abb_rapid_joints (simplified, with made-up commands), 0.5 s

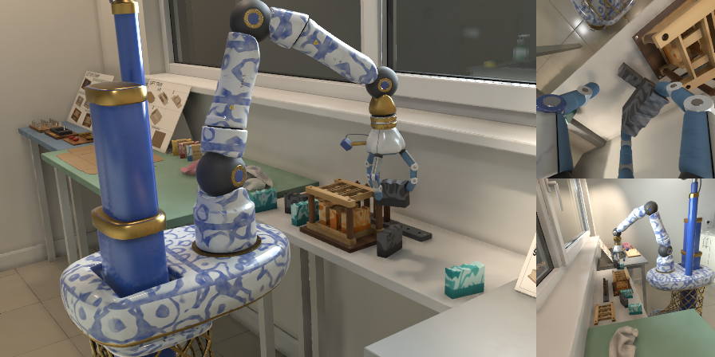R joints -17 14 -44 115 13 53 -56, 428 -143 175, 5 -1 -100, 92 39 4, 89, tips 0 -50 146, 46 28 147, -45 27 147. Torso joints 457. Base. Camera -615 -1195 627, 53 80 -27, 82 -57 -5
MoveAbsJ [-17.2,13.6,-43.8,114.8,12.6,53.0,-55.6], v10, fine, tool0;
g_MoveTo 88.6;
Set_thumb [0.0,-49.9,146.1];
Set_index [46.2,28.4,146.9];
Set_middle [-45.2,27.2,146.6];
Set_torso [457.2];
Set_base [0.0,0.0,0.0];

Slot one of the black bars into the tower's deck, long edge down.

MoveAbsJ [-27.5,2.8,-32.5,115.1,1.9,57.1,-73.3], v300, fine, tool0;
g_MoveTo 72.1;
Set_thumb [0.0,-50.1,146.1];
Set_index [37.5,24.3,146.4];
Set_middle [-38.3,24.2,146.7];
Set_base [-0.1,0.0,0.0];
